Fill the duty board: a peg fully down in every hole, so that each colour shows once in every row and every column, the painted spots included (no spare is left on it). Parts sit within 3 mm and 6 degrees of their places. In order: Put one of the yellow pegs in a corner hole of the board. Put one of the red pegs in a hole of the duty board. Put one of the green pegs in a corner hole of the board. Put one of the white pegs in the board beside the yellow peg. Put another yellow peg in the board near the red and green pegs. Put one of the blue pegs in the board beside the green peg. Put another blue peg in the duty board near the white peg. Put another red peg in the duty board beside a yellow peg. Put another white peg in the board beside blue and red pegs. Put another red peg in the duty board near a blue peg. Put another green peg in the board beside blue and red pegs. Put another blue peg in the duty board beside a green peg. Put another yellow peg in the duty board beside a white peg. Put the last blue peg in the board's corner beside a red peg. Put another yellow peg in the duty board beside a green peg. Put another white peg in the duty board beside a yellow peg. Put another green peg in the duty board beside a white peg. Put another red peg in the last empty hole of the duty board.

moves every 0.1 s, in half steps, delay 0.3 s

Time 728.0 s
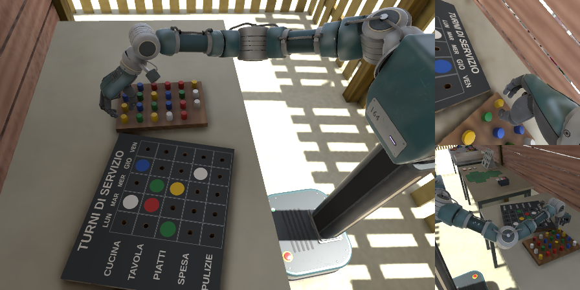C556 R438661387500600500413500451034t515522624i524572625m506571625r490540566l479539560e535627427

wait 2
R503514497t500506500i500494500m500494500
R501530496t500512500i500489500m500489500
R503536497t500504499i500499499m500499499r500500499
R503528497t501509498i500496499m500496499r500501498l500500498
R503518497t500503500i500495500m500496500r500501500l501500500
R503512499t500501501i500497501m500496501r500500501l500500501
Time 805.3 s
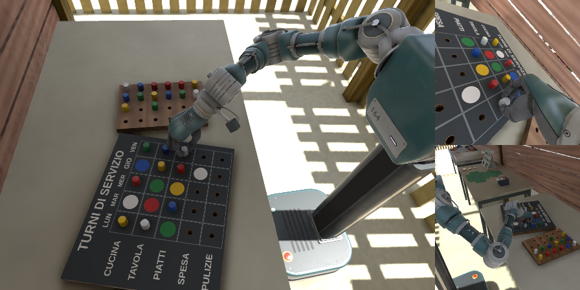C556 R486668359496600499410496456012t515533624i524560625m506560625r490543556l478542551e551638440

Rt501515495m500495498
hold
Rt501509498i499495499m500497499
R503500499t500501500i500499500m500499500
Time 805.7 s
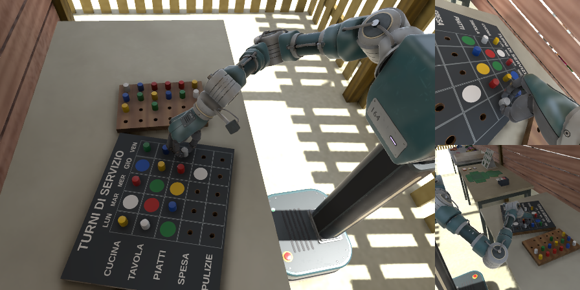C556 R486669359496600499410496456012t515533623i524560625m506560625r490543556l478542551e552638440

Rt500499500i500501500m500501500
Rt500499500i500501500
Rt500498500i500502500m500502500
R501494498t500498500i500503500m500503500
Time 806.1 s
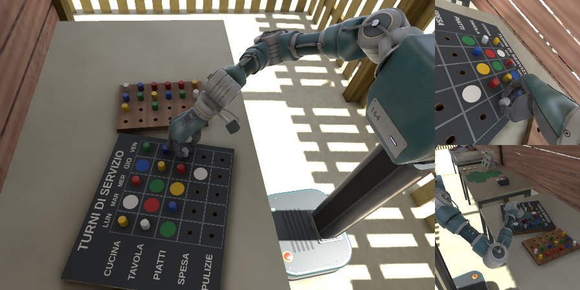C556 R486669359496600499410496456016t515531624i524562626m506562625r490543556l478542551e552638440

R503480499t500492500i500509500m500508500r500499502l500499502
R502458501m500508500r500499504l500499503
R500444513500502500500r500497505l501498506
R495440537500506500500r500499506l500499504
R494450564503510499500l500500502e510458544
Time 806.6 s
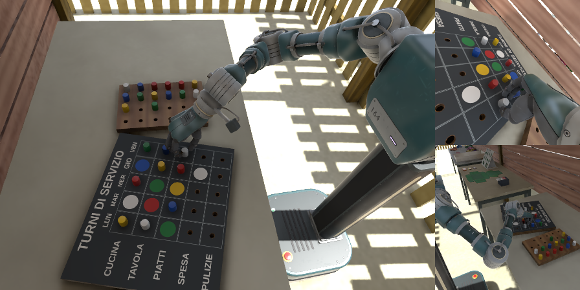C556 R487665359497600499410496456029t515525624i524569626m506569625r490542558l478541552e551637440

R490464588501514498500r500501503l500500502
R488480604501516498500r500500502
R489492609501516498500r500500502
R489496609501516498500l501500501
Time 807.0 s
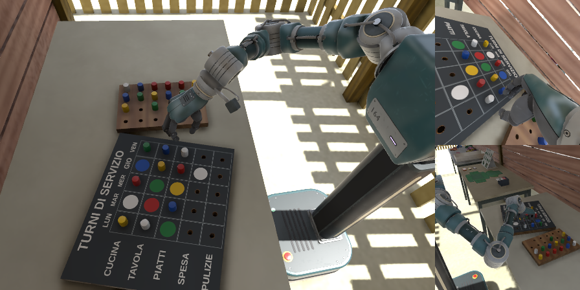C556 R485655373497600499407497463033t515523624i524571626m506571625r490541564l478540557e552630447

R488500606501516498500l501500501
R487502608501516498500
R489504609501516498500l500499501
R489508609501516498500
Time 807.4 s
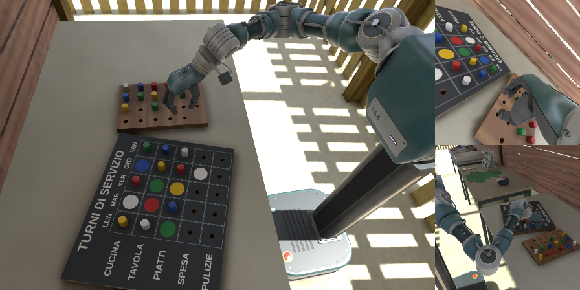C556 R482654395498600500404498474033t515523624i524571626m506571625r490541566l479540559e562621460

R489512609500516500500
R490518600500516500500
R492522582500512500500
R494526557503508499500
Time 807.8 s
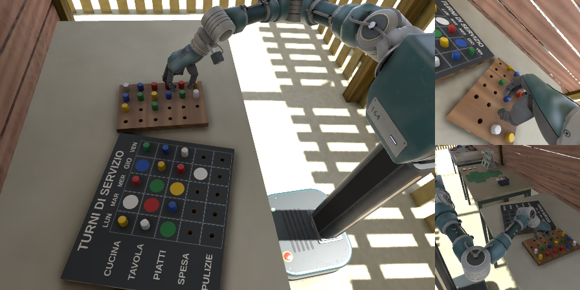C556 R480656418499600500401499485033t515523624i524571626m506571625r490541566l479539559e572611468

R499522534
R500516517502504501500
R502506505500502500500
R503502499
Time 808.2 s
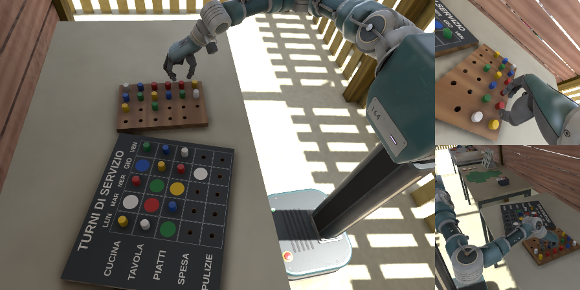C556 R478661428500600500401500489033t515523624i524571626m506571625r490541566l479539559e576607470

hold
hold
R503512499i500497499m500499500
R503526497t500506500i500491499m500493500
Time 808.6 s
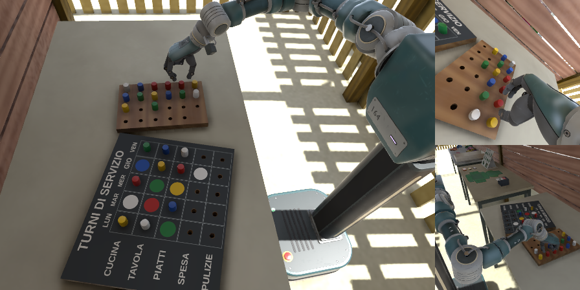C556 R478662429500600500400500490033t515523624i524571626m506571625r490541566l479539559e576607470

R503534497t500511500i500489500m500489500
R501530498i500496500m500493500
R503520499t500503500i500496500m500495500
R503510497t500498500i500499500m501500500
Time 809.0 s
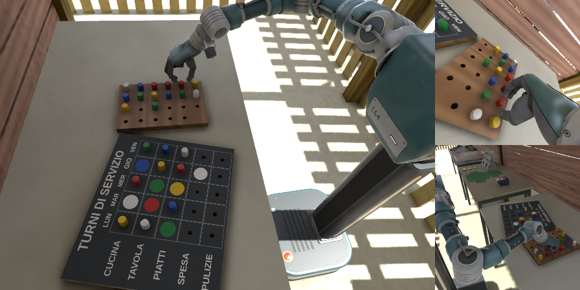C556 R478666429500600500400500490021t515528624i524563625m506565625r490541566l479539559e576609470

R503504499t501504499i499496499m500497499r500500499
Rt502511497i499494498m500495498r500500497l501500498
Rt502514496i499493498m499493497
Rr500500497l501501497
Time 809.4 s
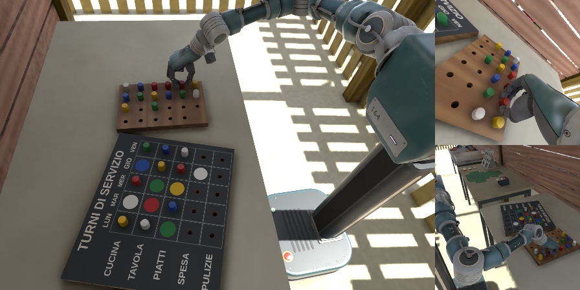C556 R478669429500600500400500490015t515531624i524561625m506561625r490541566l479539559e575610470

Rt501513496i498492498m500493497r500500497
Rr500500497l501500497
Rr500500497l500500498
Ri499492497r500500497l500500498
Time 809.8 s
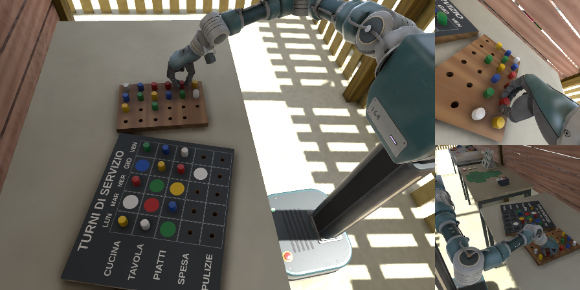C556 R478669429500600500400500490012t515533624i524560625m506560625r490541562l479540556e576610470

hold
R503496499r500501497l500501498
R503488499
R503478499
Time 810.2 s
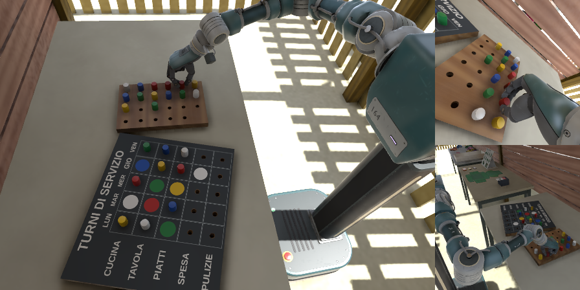C556 R478669429500600500400500490012t515532624i524559625m506560625r490540559l479540553e576610470

R503466497r499501499l500501499
R502452494
R503434492
R503428473500496500500
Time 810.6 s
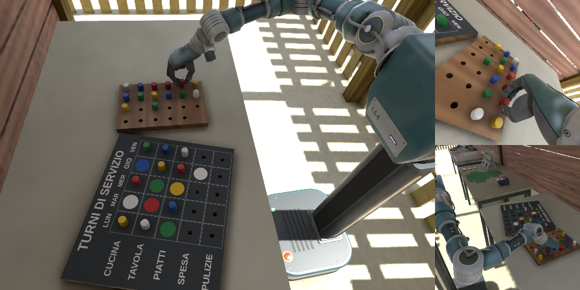C556 R478666429500600500400500490012t515532624i524559625m507560625r490541557l479541552e576608470

R508434441500492500500
R513452411500488500500
R515466393500486500500
R516482385500484500500e451544465
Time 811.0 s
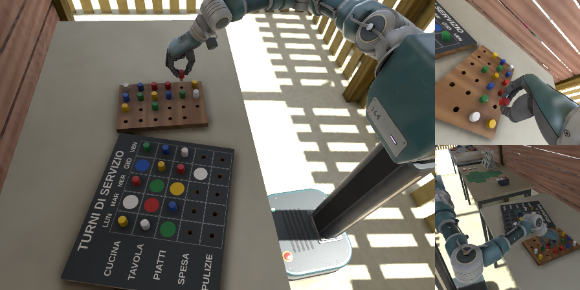C556 R479653424500600500401500488012t515532624i524559625m507560625r490542556l478541551e574607470

R517490381500484500500
R519496381500484500500
R520498380500484500500
R519500381499484502500
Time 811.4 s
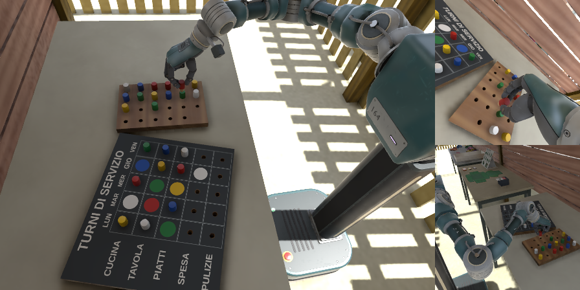C556 R482648399500600500403500476012t515532624i524559625m507560625r490542556l478541551e564616463

R517498381499482502500
R518498383500482500500
R517498381500484500500
R519498381498484499500
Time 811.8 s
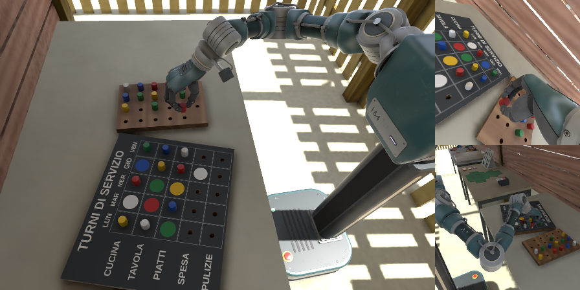C556 R485648378500600500406500467012t515532624i524559625m507560625r490542556l478541551e553626451

R519498381498484499500
R518498383500484500500
R516500383499484502500e456510414
R516500383499484502500e461506414
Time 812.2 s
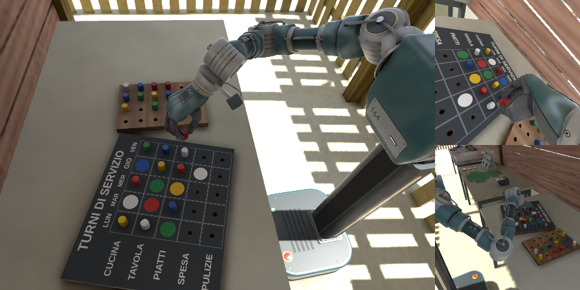C556 R488648351500600500411500455012t515532624i524559625m507560625r490542556l478541551e542632434

R518504383499484502500e468504412
R518508383500484500500
R518512383500484500500
R517520392499486502500
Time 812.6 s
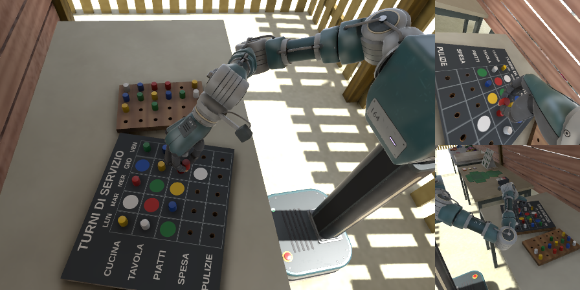C556 R491649327500600500416500445012t515532624i524559625m507560625r490542556l478541551e534633416

R516530406499488502500
R512542430498490499500t500514496m499494498r500501499
R509550452498494499500
R505548474
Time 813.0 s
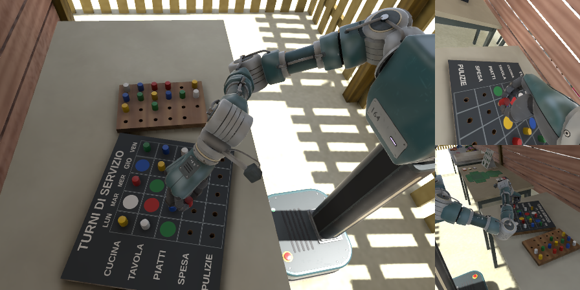C556 R494654307500600501422500437012t515532624i524559625m506560625r490542556l478541551e531635399

R504534489499498502500
R503518497
hold
hold
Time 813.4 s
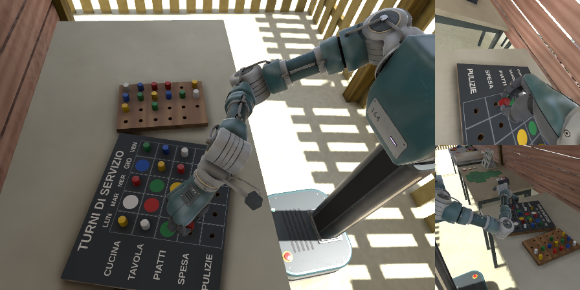C556 R494662302500600500424500435012t514533624i524559625m506560625r490543556l478541551e533638395

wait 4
R503502497
R503506497
R504510495
R503510497
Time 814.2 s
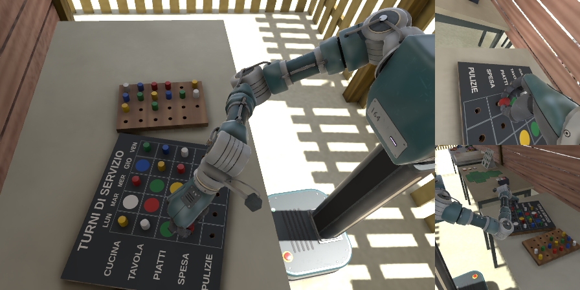C556 R494663302500600500424500435012t514533624i524559625m506560625r490543556l478541551e533639395

R503512499
R502512501
R503512499
R503512499
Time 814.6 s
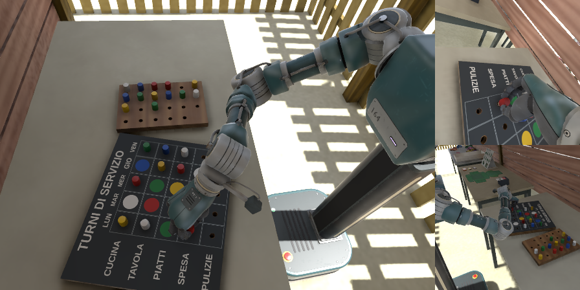C556 R494665302500600500424500435012t514533624i524559625m506560625r490543556l478541551e534640395

R503512499
R503512499t502513496
R503508499
hold
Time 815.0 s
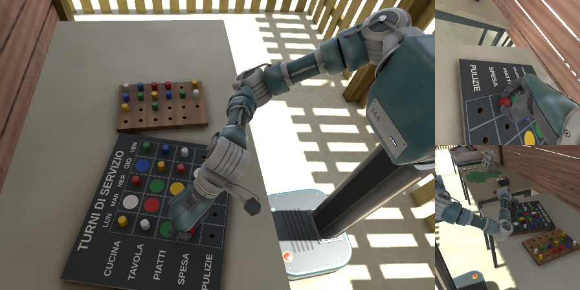C556 R494668302500600500424500435012t514533624i524559625m506560625r490543556l478541551e534641395

hold
hold
hold
Rt501508498i499495499m500496499
R503502499t500501500i500499500m500499500
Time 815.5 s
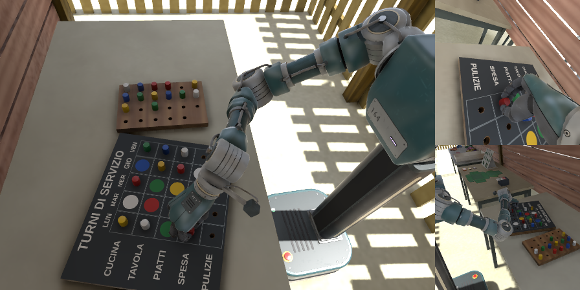C556 R494669302500600500424500435012t514533624i524559625m506560625r490543556l478541551e535641395

Rt500499500i500501500m500501500
R503500499t500499500i500501500m500501500
R503496499t500498500i500502500m500502500
R501486498t500497500i500502500m500503500
R500466500t501493500i500508500m500508500r500499502l500499502
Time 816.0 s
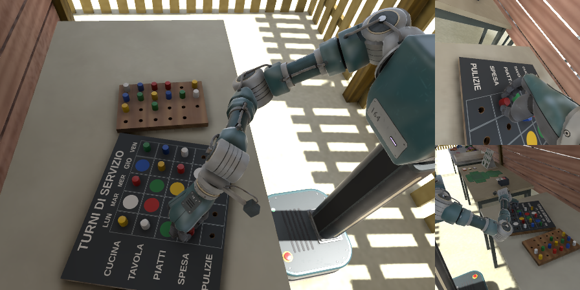C556 R494669302500600500424500435015t514531624i524561626m506562626r490543556l478541551e535641395

R498446506500502500500t501493500i500509500m500508500r500499504l501497503e482474502
R492440527500504500500i499507500r500497505l501498505
R483446553502508501500r500499506
R473462582502510501500
